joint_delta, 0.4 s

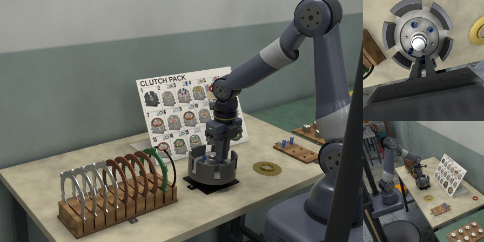R joints -20 25 105 -1 50 17, 402 126 108, 0 -1 -100, 6 -100 1, 13. Torso joints 494. Base. Camera -586 985 749, 76 -53 -38, -56 -83 5

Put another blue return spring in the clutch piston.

R499522511501462500487 B500500500
